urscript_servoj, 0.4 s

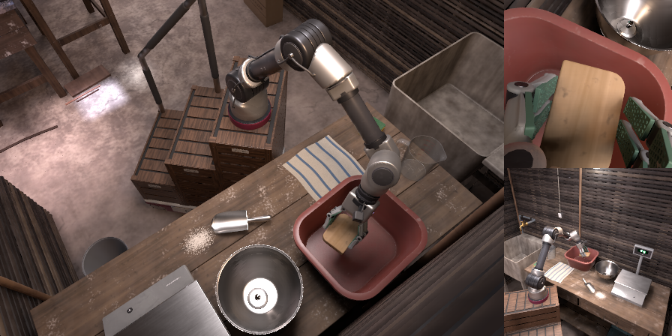R joints 38 34 93 -37 57 -73, 650 -608 189, -28 -42 -86, -84 54 0, 80. Camera 506 -1032 1233, -13 49 -86, 98 18 -5
servoj([0.6585, 0.5864, 1.6178, -0.6434, 0.9962, -1.2807])
rq_move(74)

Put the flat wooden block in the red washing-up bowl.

servoj([0.6181, 0.6717, 1.4916, -0.4661, 0.9899, -1.3879])
rq_move(95)
